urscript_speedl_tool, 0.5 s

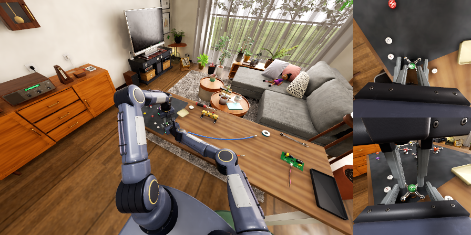R -68 720 614, -46 41 78, 86 0 51, 72. L -63 681 607, 0 100 -1, 86 0 51, 25. Camera 736, 1 72 69, 100 -2 0

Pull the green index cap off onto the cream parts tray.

speedl(in_tool([-0.001, 0.000, -0.001, 0.00, 0.01, 0.01]), a=5) # right
rq_move(158) # right
speedl(in_tool([0.000, 0.000, 0.000, 0.00, 0.00, 0.00]), a=5) # left
rq_move(197) # left
